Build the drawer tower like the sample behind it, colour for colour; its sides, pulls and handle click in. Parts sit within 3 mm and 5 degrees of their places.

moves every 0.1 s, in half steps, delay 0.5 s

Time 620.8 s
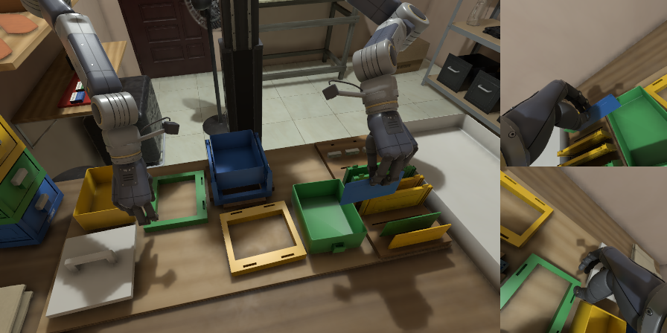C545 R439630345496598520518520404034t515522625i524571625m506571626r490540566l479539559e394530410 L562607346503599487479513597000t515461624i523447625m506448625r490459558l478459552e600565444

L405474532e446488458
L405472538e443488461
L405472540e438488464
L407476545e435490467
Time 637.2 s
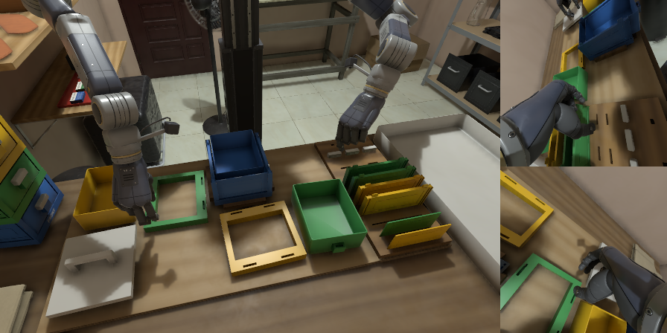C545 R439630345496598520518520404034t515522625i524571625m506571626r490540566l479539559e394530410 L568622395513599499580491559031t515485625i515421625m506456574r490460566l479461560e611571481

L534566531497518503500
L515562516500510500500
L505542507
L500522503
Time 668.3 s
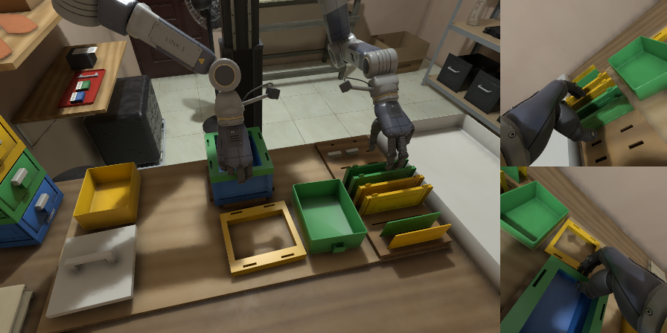C545 R492623367496598518519519404012t515532625i524560626m507560626r490543556l478541551e421529394 L584624381503599483480517597074t515497624i523409625m506406625r490460566l479461560e579599491

Rr500497504l500499503 Lt500491500i500512500m500512500
Rt500500499r500498504l500500502 Lt500492500i500506500m500510500
Lt500497500i500505500m500505500
Rl501500502 Lt500501500i500501500m501500500
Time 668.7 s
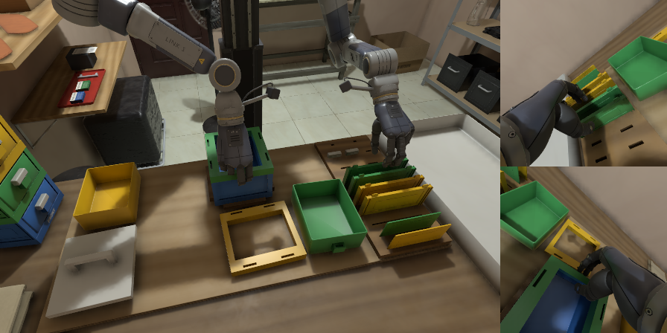C545 R492623367496598519519519404027t515525625i524567626m506567626r490542557l479540552e421529394 L584624381503599483480517597043t515481624i524423625m506421625r490460566l479461560e579599491

Rr500501502 Lt500495498i500505499m500502499r500500499l500500499
Rl500500502 Lt500498500i500501500m500502500r499500500l499500500
Rl500500502 L500496503t501495499i500503499m500503499l500500499
R499498501 Lt501489497i499505498m500505498r500500497l500500498
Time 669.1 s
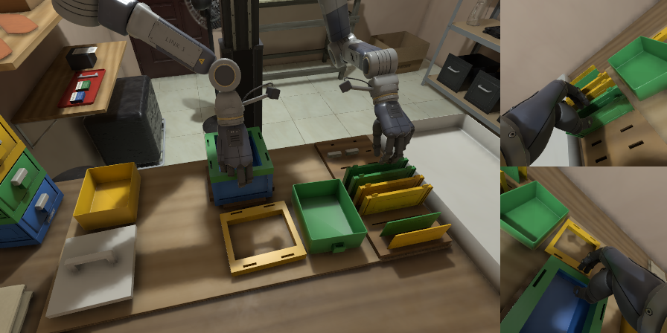C545 R492623367496598519519519404034t515522624i524571626m506571626r490539563l478539556e421529394 L584624381503599483480517597020t515471625i524436626m506435625r490460566l479461560e579599491

R499488501 L499496504499498499500t500501500i500499500m500500501r501500500l501500500
R499476501e496482502 Lr500500501
R497456503e497468503 L499498504500500500500r500500502
R496438502500502500500e488458508 L499502504m500499500l500500501
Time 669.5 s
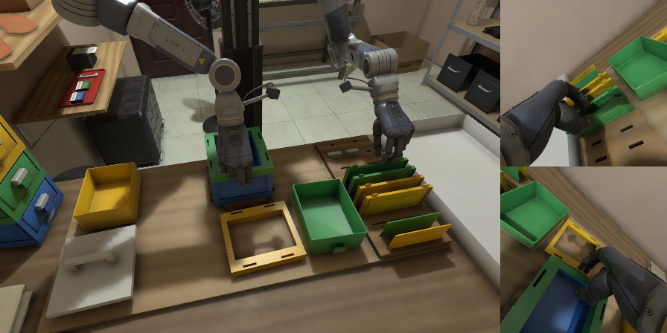C545 R492623367496598519519519404034t515522624i524571626m506571626r490540565l479539558e421529394 L584624381503599483480517597015t515468624i524439625m506437625r490460566l478461559e579599491

R487430493500510497500e483456512 L499506504t500501501
R475432483500520497500 L499506501
R465462473498530496500 L499504501
R459500468498536496500 L499506501
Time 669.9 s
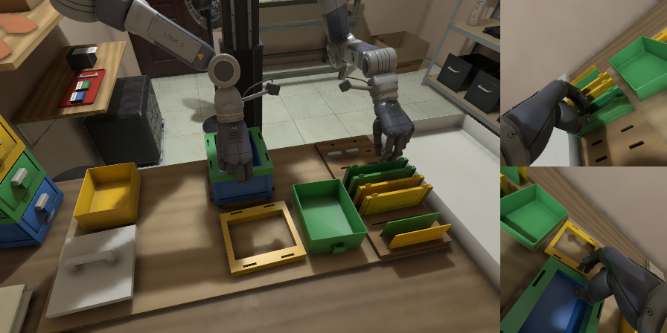C545 R492620367496598519519519404034t515522624i524571626m506571626r490540566l479539559e420527394 L584624382504598483479518596014t515467624i524439625m506438625r490460566l479461559e578599491

R456520465498536496500 L499508501
R455524466497536497500e494516500 L499508501
R456522468497538497500e494514500 L500506503
R456522468498538496500e494518500 L500506503
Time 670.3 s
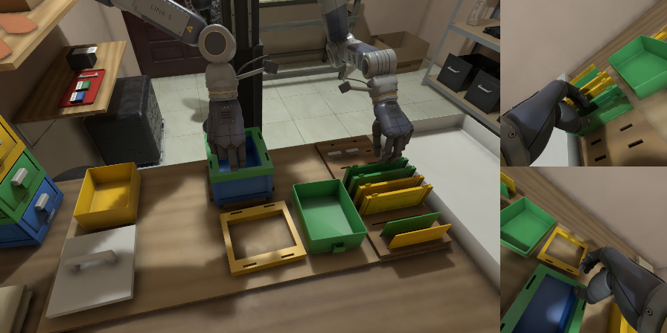C545 R489606364499598518509518402034t515522624i524571626m506571626r490540566l479539559e417518396 L584625382503599483480517596016t515469625i524438625m506438625r490460566l479461560e578599492

R456522468498538496500e494522500 L500506503
R456522468497538497500e499522499 L499506501
R458522466497536497500e499522499 L499506501
R458522466497536494500e497520500 L500508503
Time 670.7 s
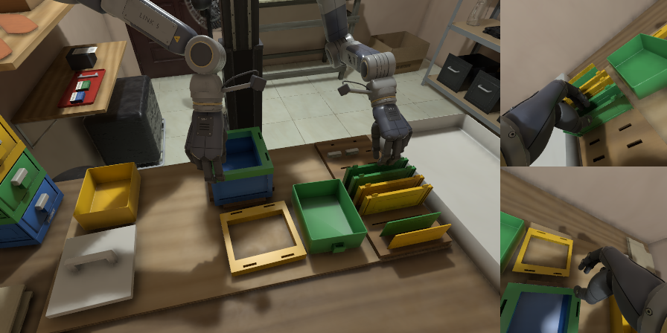C545 R480610356507598516482517403034t515522624i524571626m506571626r490540566l479539559e413520398 L584627382504599483480517596016t515469625i524438625m506438625r490460566l479461560e577599492

R456522468498538496500 L500508503
R458522469497538497500 L499506504
R459520468497536497500 L500504503
R459522468498536496500 L500506503
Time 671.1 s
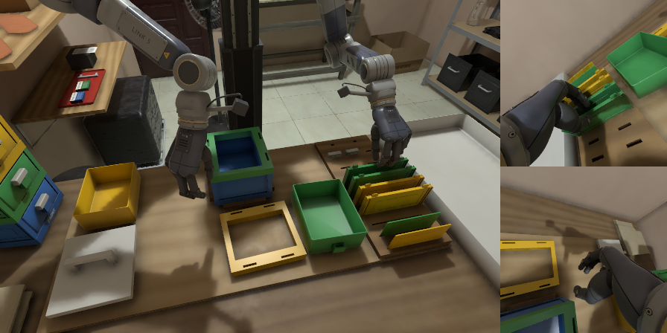C545 R471615348514598512456517412034t515522624i524571626m506571626r490540566l479539559e412524398 L584628382504598483479517596016t515469625i524438625m506438625r490460566l479461560e577600492

R458522469498536496500 L499506501
R458522469497538497500e511522497 L499504501
R459522468496538496500e517522494 L500502503
R459522468497536497500
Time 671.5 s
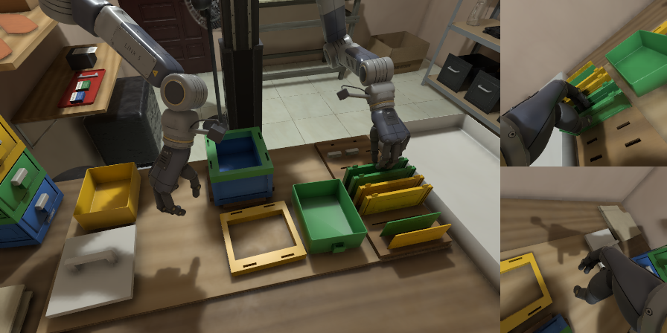C545 R462620340519598506434517427034t515522624i524571626m506571626r490540566l479539559e412529398 L584630382504599483480517596016t515469625i524438625m506438625r490460566l479461560e576600492

R462520473497532497500 L500502503
R468516476497528497500
R475510483499522499500
R486506492499514499500 L500500503
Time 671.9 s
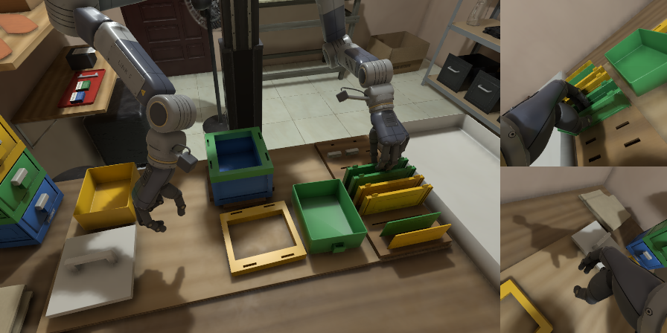C545 R453625332523597498416519448034t515522624i524571626m506571626r490540566l479539559e413535397 L584631382504598483480517596016t515469625i524438625m506438625r490460566l479461560e575600493

R494502497499506499500
hold
hold
hold
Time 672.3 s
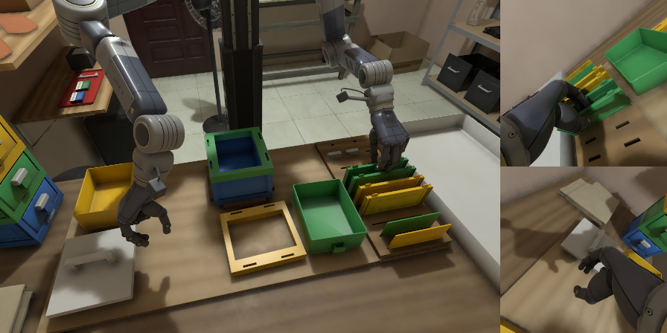C545 R445630326524597491407520469034t515522624i524571626m506571626r490540566l479539559e416540396 L584632382504599483479517596016t515469625i524438625m506438625r490460566l479461560e575600493

hold
R501498501
R503498503 L499500504
hold
R500498503
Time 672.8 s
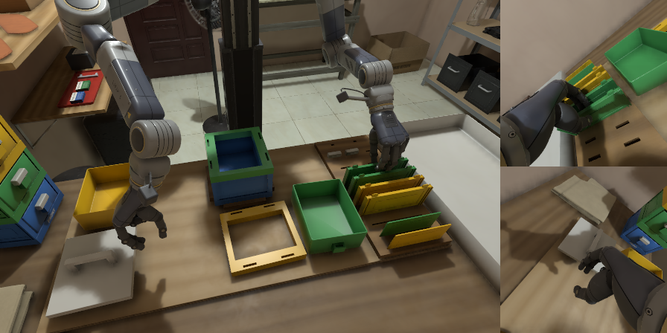C545 R444630325524596490406521473034t515522624i524571626m506571626r490540566l479539559e417542396 L584632382504598483480517596016t515469625i524438625m506437625r490460566l479461560e575600493

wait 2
L500498500t500494500i500504500m500505500
L501498499
Lt500494500i500504500m500505500
Lt500494500i500505500m500505500
Lt500499500m500505500
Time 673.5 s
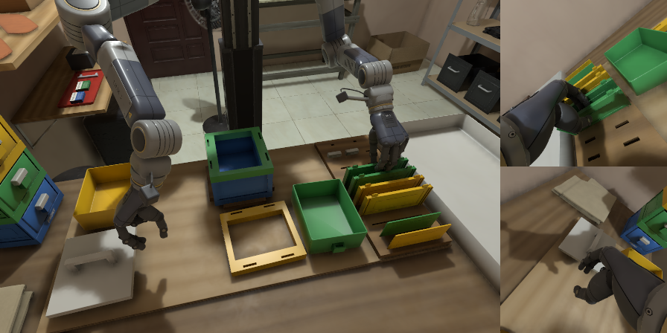C545 R444630325524597490406521473034t515522624i524571626m506571626r490540566l479539559e417542396 L584632382504598483480517596016t515469625i524438625m506437625r490460566l479461560e574600493

L500496503t500497499i500501500m500501499
L500488503t501489496i499503498m500503497r500500499l500500499
L500474503t502481493i498506497m499506496r500500497l500500497
L497454503t502478491i498509496m499509495l501500497e528490490
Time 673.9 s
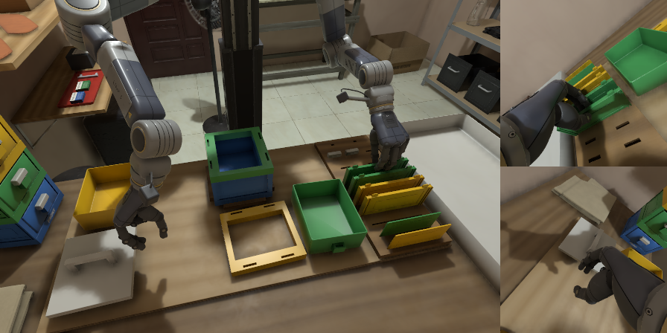C545 R444630325524597490406521473034t515522624i524571626m506571626r490540566l479539559e417542396 L584632381504599483480517596006t515464625i524442625m506442626r490460566l479461560e575600492

L492434503500504500500t502480492m499510496r500500497
L476418505500514500500r500500497l501499497
L461414507500524500500
L447434508501532499500r500500497
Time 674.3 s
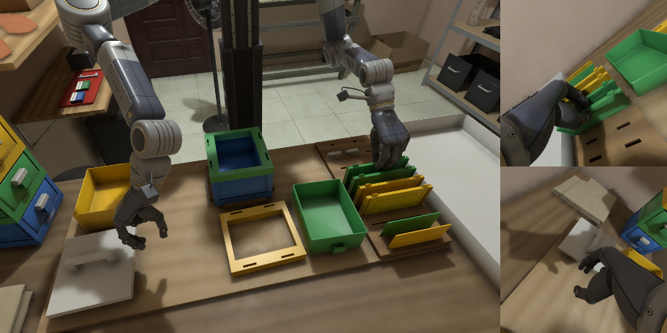C545 R444630325524597490406521473034t515522624i524571626m506571626r490540566l479539559e417542396 L584630381504599483479517596004t515463625i524443625m506443625r490460566l479461559e575600492

L437456510501536499500r500500497l500500498
L435470511501538499500e538476483
L435474511503538500500r500499497l500500498
L437474510501538501500
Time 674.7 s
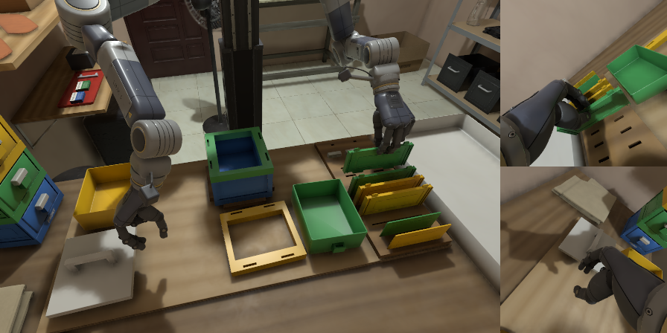C545 R444630325524597490406521473034t515522624i524571626m506571626r490540566l479539559e417542396 L581615382502598483486517598003t515461624i524444625m506444625r490460562l479460555e582597490

L437474510500538500500
L437474510500538500500r499499499l500499499
L434472510503538500500
L434474510503538500500
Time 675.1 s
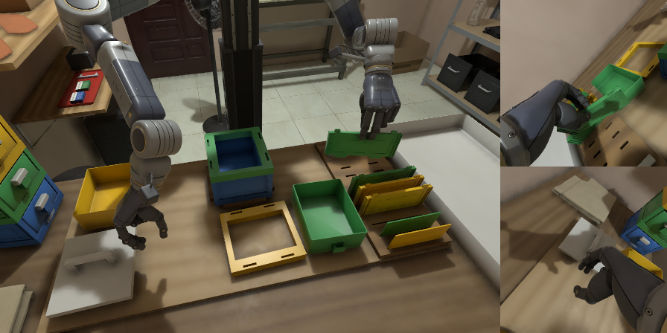C545 R444630325524597490406521473034t515522624i524571626m506571626r490540566l479539559e417542396 L567606383499599484513516598003t515462624i524444625m506444625r490460559l479460553e591592486

L437474510500538500500r500498499l500499499
L437474510500538500500e516470450
L437474510501538499500e513468444
L437474510503538500500e506470440
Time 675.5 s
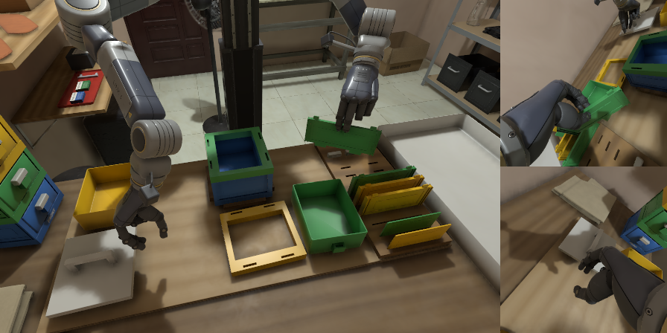C545 R444630325524597490406521473034t515522624i524571626m506571626r490540566l479539559e417542396 L553601385495599486540515590003t515462624i524444625m506444625r490459557l479459552e597587480

L435474508501538501500e501472441
L435474508500536500500
L435474511500536500500
L435474511503538500500
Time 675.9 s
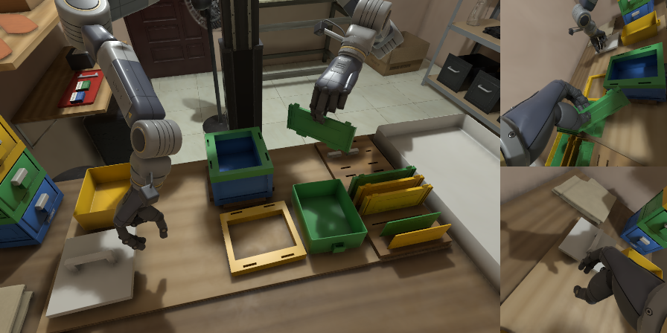C545 R444630325524597490406521473034t515522624i524571626m506571626r490540566l479539559e417542396 L539595387492599489565514575003t515462624i524444625m506444625r490457556l478458551e601582470

L435476511503538500500
L437494510500538500500
L441518508500534500500
L459544506500524500500e477508481
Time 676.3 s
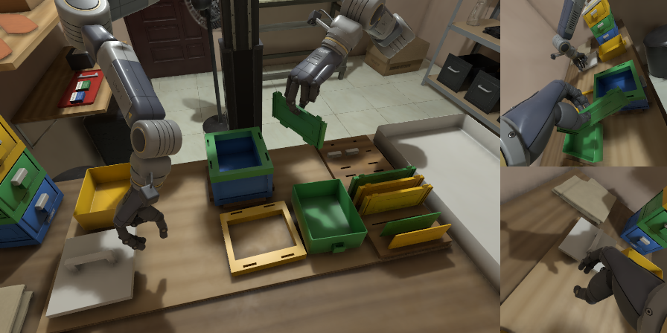C545 R444630325524597490406521473034t515522624i524571626m506571626r490540566l479539559e417542396 L525590388490599492583512554003t515462624i524444625m506444625r490457556l478458551e601575457

L479558505500512500500
L493550505500504500500
L499532504
L503518503
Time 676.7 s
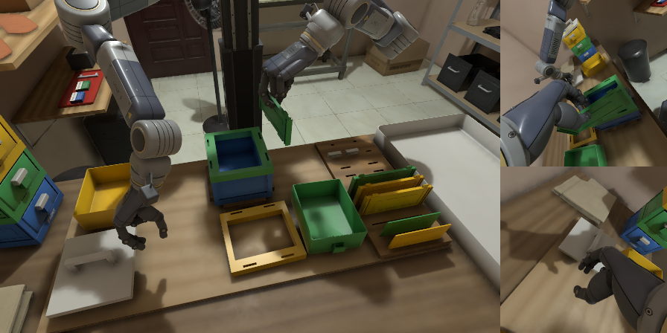C545 R444630325524597490406521473034t515522624i524571626m506571626r490540566l479539559e417542396 L511587390489599496595511528003t515462624i524444625m506444625r490457556l478458551e596570444

L503512503
hold
hold
hold
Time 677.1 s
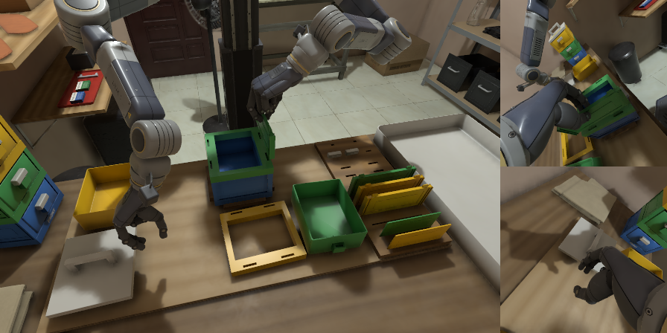C545 R444630325524596490406521473034t515522624i524571626m506571626r490540566l479539559e417542396 L506598391489599498597511520003t515462624i524444625m506444625r490457556l478458551e592573443

L500502503499502501500
L500506503497504503500
L500508503
L500506503
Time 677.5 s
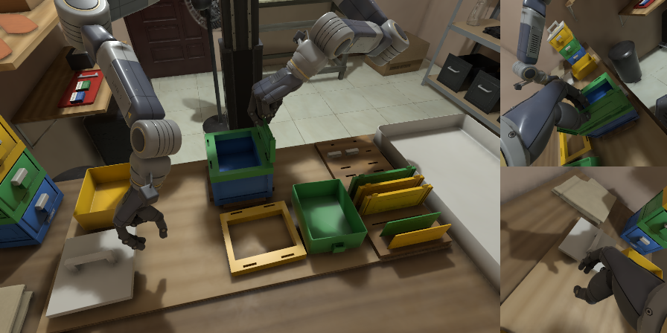C545 R444630325524596490406521473034t515522624i524571626m506571626r490540566l479539559e417542396 L507600391489599498597511520003t515462624i524444625m506444625r490457556l478458551e592575444

L500508503
L500510503
L501512501
L501514501
hold
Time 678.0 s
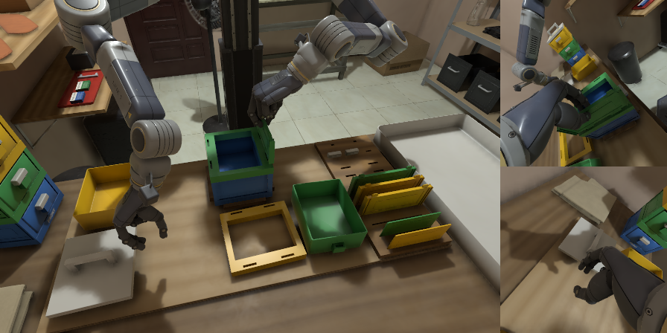C545 R444630325524596490406521473034t515522624i524571626m506571626r490540566l479539559e417542396 L506601391488599497598512518003t515462624i524444625m506444625r490457556l478458551e592576445

L500502503
hold
hold
L500490503
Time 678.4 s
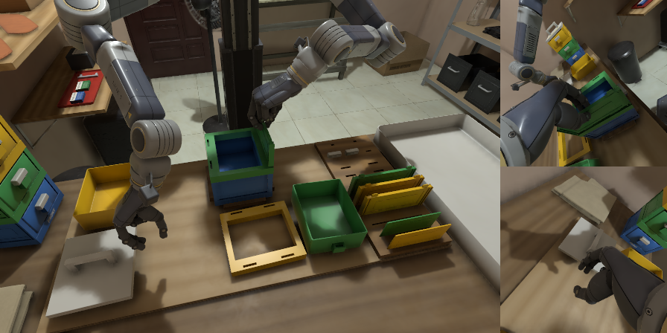C545 R444630325524596490406521473034t515522624i524571626m506571626r490540566l479539559e417542396 L506604391488599497598512518003t515462624i524444625m506444625r490457556l478458551e591577446

L500476503
L492456500e502476477
L479446499t501481493m500509495e497468465
L454454493e481470453
L429470489e461474445
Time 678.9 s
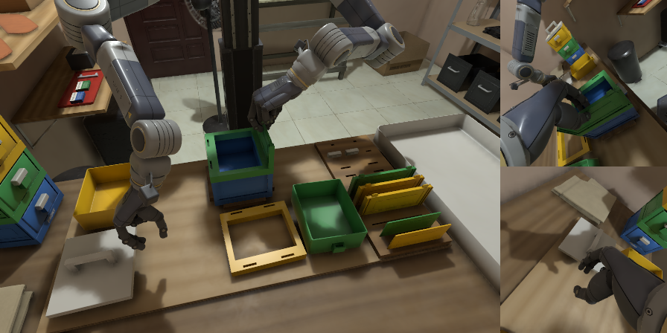C545 R444630325524596490406521473034t515522624i524571626m506571626r490540566l479539559e417542396 L506605391488599497598512518003t515462624i524444625m506444625r490457556l478458551e591578446

L409482484e445474438
L400488481e435476440
L403492484e431478447
L412496486e435482459
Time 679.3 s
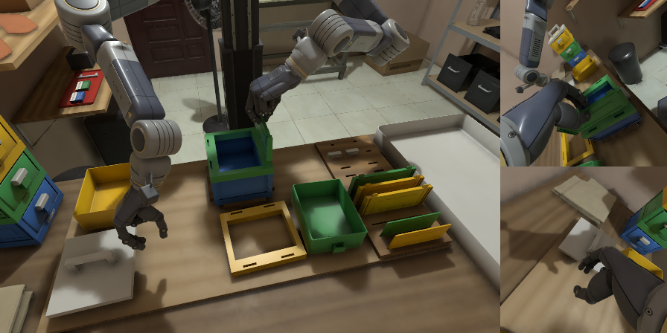C545 R444630325524596490406521473034t515522624i524571626m506571626r490540566l479539559e417542396 L504597390488599497598512518003t515462624i524444625m506444625r490457556l478458551e591573442

L435516491e449494475
L459534495
L483534498
L496526502
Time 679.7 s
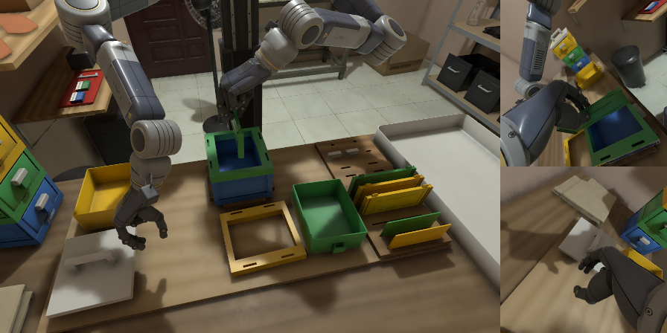C545 R444630325524597490406521473034t515522624i524571626m506571626r490540566l479539559e417542396 L486592386488599497598512518003t515462624i524444625m506444625r490457556l478458551e580568429

L502516504
L503510503
hold
L501502501
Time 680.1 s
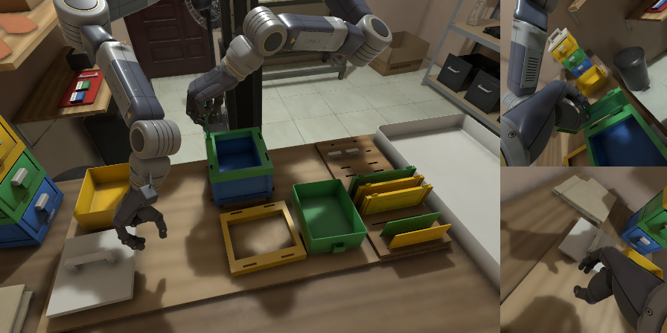C545 R444630325524596490406521473034t515522624i524571626m506571626r490540566l479539559e417542396 L471596383489599497598512518003t515462624i524444625m506444625r490457556l478458551e569566423

hold
hold
hold
hold
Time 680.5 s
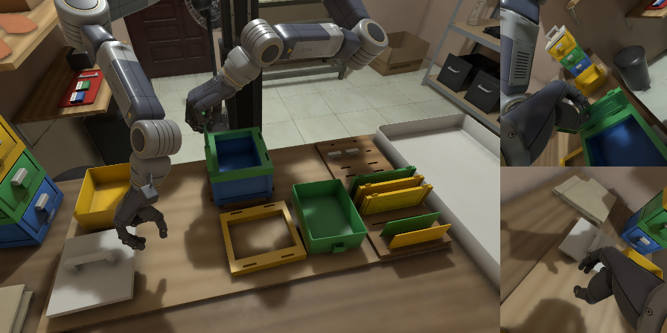C545 R444630325524596490406521473034t515522624i524571626m506571626r490540566l479539559e417542396 L470600383488599497598512518003t515462624i524444625m506444625r490457556l478458551e568568424

L502496504
L504496504
hold
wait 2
L500498503503498497500
